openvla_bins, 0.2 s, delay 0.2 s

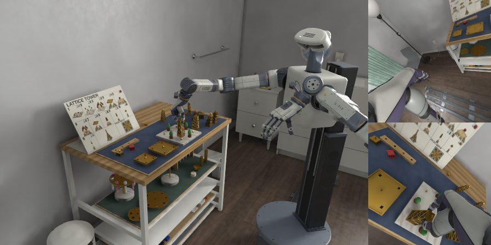R -23 -6 1723, 23 95 23, -79 5 61, 9, tips 17 30 124, 16 62 125, 7 45 62, -10 43 56, -22 42 51. L 369 43 1191, -1 92 40, 98 -7 18, 96, tips 15 12 123, 21 -106 124, 4 -106 125, -13 -107 122, -28 -104 102. Base. Camera 806, 1 -92 -40

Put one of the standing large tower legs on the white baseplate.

129 135 132 119 130 128 0 128 128 128 128 128 128 128 128 128 128 128 128 128 128 128 128 128 128 128 128 128 255 128 128 128 128 128 128 128 128 128 128 128 128 128 128 128 128 128 128
